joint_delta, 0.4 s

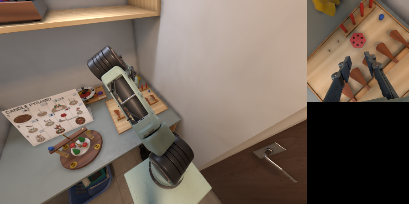R joints -13 54 -34 86 37 32 -3, 671 -134 154, 29 -17 -94, -51 -86 -1, 39. Torso joints 434. Base. Camera -13 93 788, 57 -35 -74, -53 -85 0

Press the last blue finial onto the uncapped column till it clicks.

R626595531360519525440500 T501 B500500500
